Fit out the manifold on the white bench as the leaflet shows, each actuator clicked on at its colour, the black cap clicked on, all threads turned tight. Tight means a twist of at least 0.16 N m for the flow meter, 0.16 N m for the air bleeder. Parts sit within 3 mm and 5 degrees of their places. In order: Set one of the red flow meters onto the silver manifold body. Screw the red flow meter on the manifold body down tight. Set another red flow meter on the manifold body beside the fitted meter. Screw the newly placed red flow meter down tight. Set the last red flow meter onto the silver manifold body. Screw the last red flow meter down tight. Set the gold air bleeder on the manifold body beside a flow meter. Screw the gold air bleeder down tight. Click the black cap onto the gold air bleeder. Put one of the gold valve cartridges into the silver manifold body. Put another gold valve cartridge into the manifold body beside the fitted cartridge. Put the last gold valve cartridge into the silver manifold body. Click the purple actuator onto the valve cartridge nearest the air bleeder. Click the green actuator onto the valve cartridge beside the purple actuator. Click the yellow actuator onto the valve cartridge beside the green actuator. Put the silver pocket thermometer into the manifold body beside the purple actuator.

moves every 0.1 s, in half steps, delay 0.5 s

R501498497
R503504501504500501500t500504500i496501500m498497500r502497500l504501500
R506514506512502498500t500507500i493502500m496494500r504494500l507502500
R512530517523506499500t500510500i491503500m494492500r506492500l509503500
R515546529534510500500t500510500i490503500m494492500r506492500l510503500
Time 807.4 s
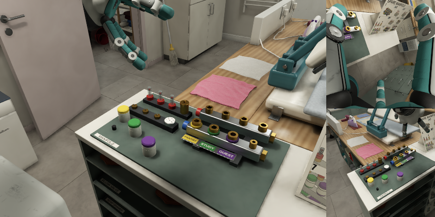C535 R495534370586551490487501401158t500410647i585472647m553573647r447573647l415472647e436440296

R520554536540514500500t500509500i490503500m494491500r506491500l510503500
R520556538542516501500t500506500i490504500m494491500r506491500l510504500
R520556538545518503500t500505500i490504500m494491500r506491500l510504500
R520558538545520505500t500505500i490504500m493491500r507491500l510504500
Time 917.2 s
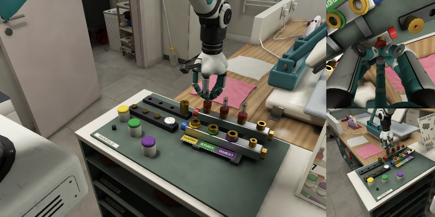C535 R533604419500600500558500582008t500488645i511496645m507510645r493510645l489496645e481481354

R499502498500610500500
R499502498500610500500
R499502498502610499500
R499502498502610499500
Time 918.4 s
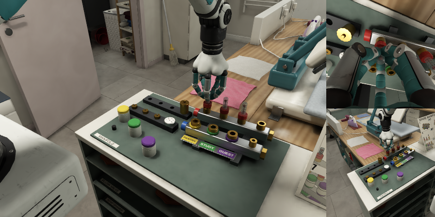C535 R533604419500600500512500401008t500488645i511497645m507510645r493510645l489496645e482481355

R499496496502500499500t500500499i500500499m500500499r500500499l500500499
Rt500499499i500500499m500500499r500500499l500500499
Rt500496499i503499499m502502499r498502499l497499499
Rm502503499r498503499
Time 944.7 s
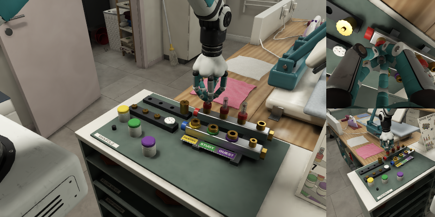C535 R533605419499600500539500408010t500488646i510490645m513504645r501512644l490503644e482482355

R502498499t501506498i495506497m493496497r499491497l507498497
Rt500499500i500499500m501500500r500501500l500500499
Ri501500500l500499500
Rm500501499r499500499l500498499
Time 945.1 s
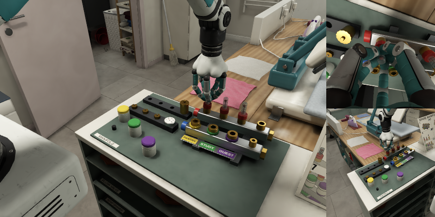C535 R533605419500600500527500404010t500487646i511491645m513504645r501512645l489504644e482482355

Rt500500499i500500499m500501499r499500499
Rt500498500i502500500m501503500r498501500l499497500
Rt500495500i505500500m502507501r493504501l494494501
Rt500495500i505502500m500508501r491505501l492493501
Ri504503501m498508501r490502502l493489502
Rl497493502
Rt500499500i502502501m498504501r496499501l500497501
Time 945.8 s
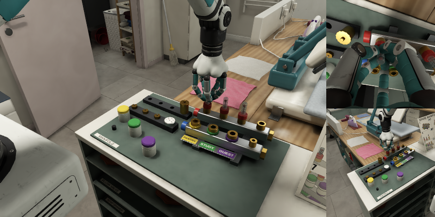C535 R533605419500600500525500403014t500485647i513490645m515505645r501515644l487504644e482482355

hold
Rr499499500
R499496496
hold
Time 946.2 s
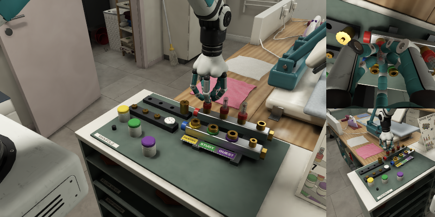C535 R533605419500600500525500403024t500480647i518492646m514514646r491518646l480495646e482482355

R499494498
R499478498
R499458498
R499436498
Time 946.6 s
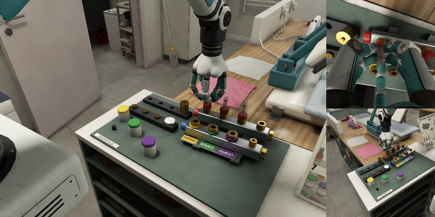C535 R533605419500600500525500403025t500480647i519494647m512516647r488517646l480494646e482481355

R496424499t500499500i502500500m501501500r499501500l499499500
R489432505500484500500t500495500i505498500m503504500r497504500l495498500
R480452510500466500500t500492500i508497500m505507500r495507500l492497500
R477480513500444500500t500492500i508497500m505507500r495507500l492497500
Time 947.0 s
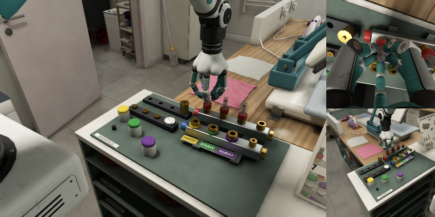C535 R533602419500600500525500403025t500480647i519494647m512516647r488517646l480494646e481480354

R478500511501426502500m503505500
R481512508501418502500
R483516507500416500500
R483520507500414500500
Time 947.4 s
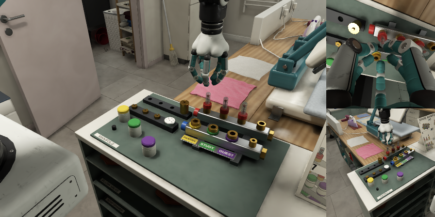C535 R531587420501600500537500407033t500475647i523492646m515519647r486519646l477493646e477472351

R483520507500414500500
R485518507500416500500
R487518504500416500500
R487520504500416500500
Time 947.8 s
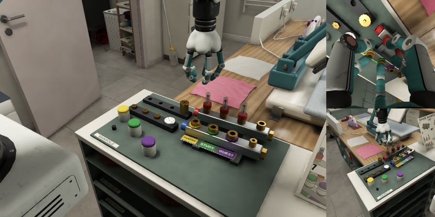C535 R526589423500600500582500442044t500470647i528491646m517524647r483524646l472491646e475473352

R485520507500416500500
R485520507500416500500
R487520506500416500500
R487520504500416500500
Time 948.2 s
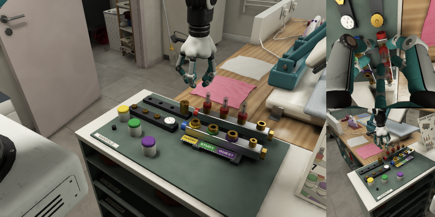C535 R523594425500600500600500502044t500470647i529491647m517524647r482524646l472491646e475475354

R487520504500416500500
R485520505501414502500
R485518507501414502500
R485518507500416500500
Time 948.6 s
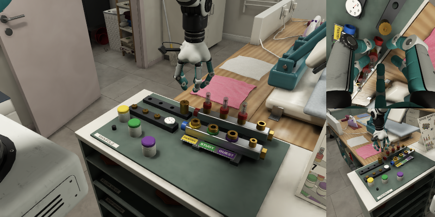C535 R520599427500600500580500560044t500470647i529491647m517524647r482524646l472491646e474477357

R487520506500418500500
R489516504502432499500
R492510502502450499500
R496504499500472500500
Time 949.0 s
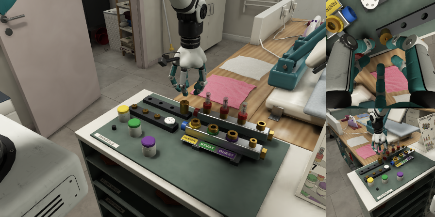C535 R517603428500600500537500593044t500470647i529491647m517524647r482524646l472491646e474479358

R499500498500490500500
hold
hold
hold
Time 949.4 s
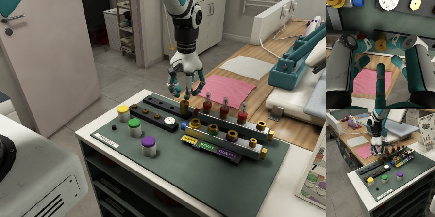C535 R515607430500600500480500598044t500470647i529491647m517524647r482524646l472491646e473481361

hold
hold
R501500496
hold
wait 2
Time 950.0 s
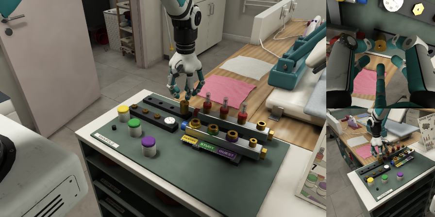C535 R514607430500600500475500597044t500470647i529491647m517524647r482524646l472491646e473482361

R499514498
R500532500
R502540499
R502536499t500502500i499501500m499498500r501499500l501500500
R501528496t500505500i496502500m497496500r503496500l504501500
R499516496t500505500m497496500l507503500
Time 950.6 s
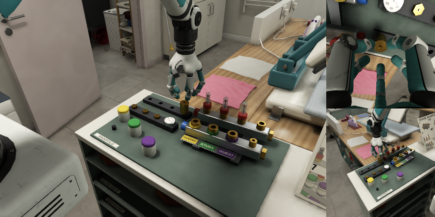C535 R514607430500600500475500597044t500470647i529491647m517524647r482524646l472491646e473482361

R499506496t500505500i495501500m497496500r503496500l504502500
R499502498t500505500i495501500m497496500r503496500l504502500
Rt500504500i495501500m497496500r503496500l504501500
R501498497t500504498i494502497m496494497r503495497l506502497
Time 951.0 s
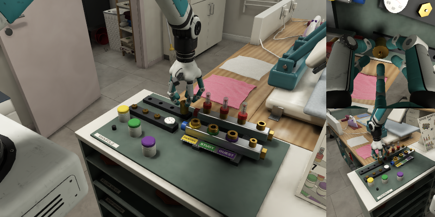C535 R515615430500600500475500597043t500471647i529491646m517524647r483524646l472491646e475486363

Rt500513493i483506490m489485489r511485490l518505490
Rt500520487i474508482m483477481r516478482l526508482
Rt500518490i478507486m485480485r514481486l523507486
hold
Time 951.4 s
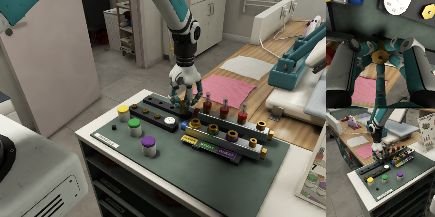C535 R514618430500600500475500597031t500477647i523492647m514519647r486519647l477493646e475488364

Rt500518490i477508486m485478484r515480485l524508485
Rt500519489i476508485m485477483r515479484l525508484
R499484498
R499464498
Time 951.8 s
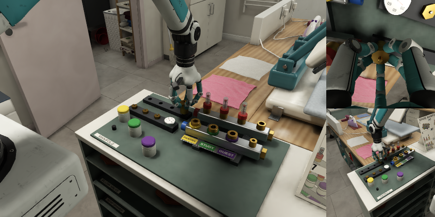C535 R515618430500600500475500597027t500479646i520493645m512517646r487517645l480493645e475488364

R501442497
R501424496
R505414494500492500500t500520488i474509483m483476481r516477483l526509483
R508412493500480500500
R522418483498464501500r516478482
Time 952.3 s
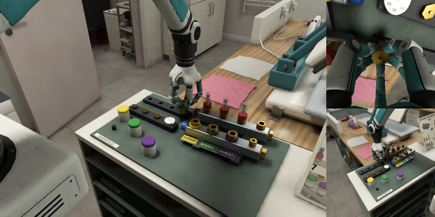C535 R514616430500600500475500597027t500479646i520493645m512517646r487517645l480494645e474486363

R543426470498448501500i475509483
R564444457500440500500
R582466447500436500500
R591484442500436500500
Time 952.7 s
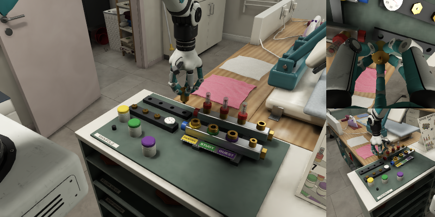C535 R515600430500600500471500596026t500479646i520493645m512517646r487517645l480494645e472476358

R594492439500436500500
R594496439500436500500
R594498437500436500500
R594498437500436500500
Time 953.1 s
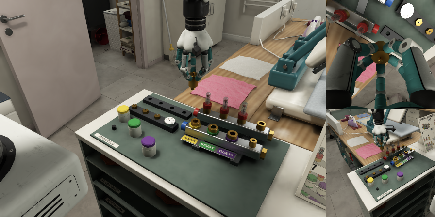C535 R525587423500600500438500578026t500479646i520493645m512517646r488517645l480494645e475471351

R594496439499436498500
R588506441499434498500
R580520446499434498500
R559532461500442500500t500521487m484475480l527508482
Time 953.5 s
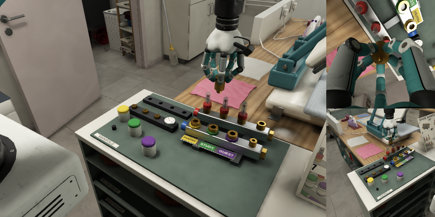C535 R545586411500600500409499541026t500479646i520493645m512517646r488517645l480494645e485474346

R529536480500456500500
R506528494499472498500
R497510499
hold
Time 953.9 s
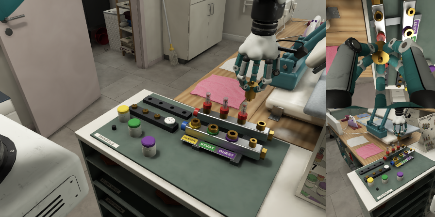C535 R563586400500600500400500500026t500479646i520493645m512517646r488517645l480494645e492478342

hold
hold
hold
hold
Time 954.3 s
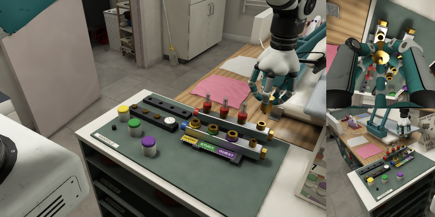C535 R571594395500600500406499466026t500479645i520493645m513517646r488517645l480494645e497485341

R496498499
hold
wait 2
R499520498
R499542498
